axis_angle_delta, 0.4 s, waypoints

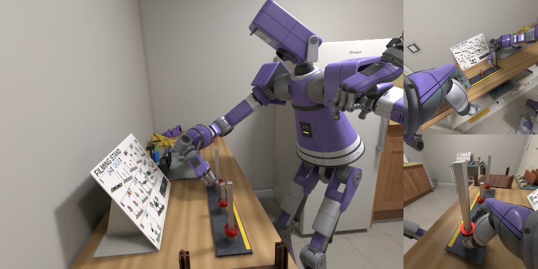R 438 -114 853, -55 20 -81, 33 94 1, 23, tips 15 20 124, 15 73 126, 7 43 74, -10 40 66. L 259 294 1163, -13 -22 -97, -86 50 0, 29, tips 15 -16 124, 15 -78 125, 7 -43 74, -10 -40 66. Base. Camera 858 626 1283, -43 -87 -25, -89 46 -6

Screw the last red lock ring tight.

right position: -0.1 -0.1 -0.1; rotation: -0.03 0.02 -1.00 23.9; gripper: 0.5; thumb: 0.2 1.7 -0.4; index: 0.2 -1.7 -0.4; middle: 0.0 0.0 -0.3; ring: 0.0 0.0 -0.3
left position: 0.0 0.0 0.0; rotation: -0.99 0.02 -0.12 0.1; thumb: -0.1 0.1 0.0; index: 0.0 0.0 0.0; middle: 0.0 0.0 0.0; ring: 0.0 0.0 -0.1
base: 0.0 0.0 0.0
